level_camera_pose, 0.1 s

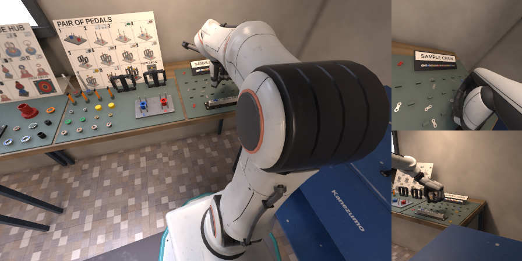R 101 463 646, -2 100 5, 59 -3 81, 0, tips 25 56 154, 26 75 156, 9 61 100, -14 57 90, -30 56 80. Base. Camera 510, -1 78 62, 100 1 0
R525616411498600505559497581000t500500500i500500500m500500500r500500500l500500500 B500500500

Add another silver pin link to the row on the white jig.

R530616409497600505545496589000t500502499i500498499r500501500l501500500
